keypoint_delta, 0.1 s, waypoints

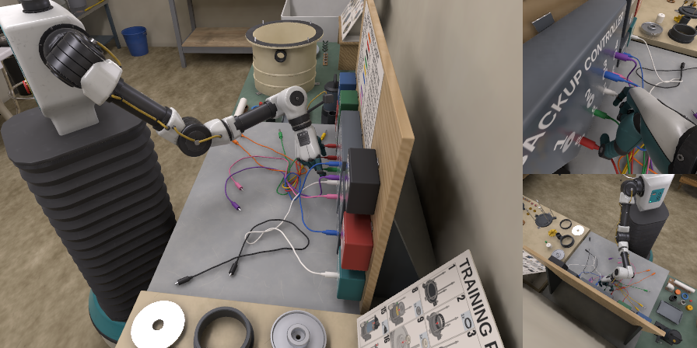R 160 703 878, 48 86 17, -10 25 -96, 40, tips 14 12 112, 14 90 113, 6 45 71, -10 41 62, -22 39 56. Base. Camera 1583, -3 64 77, 100 5 0

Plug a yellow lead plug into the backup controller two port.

R495472518471507514501499522t500500500i501494500m500499503r500500502l500500502 B500500501
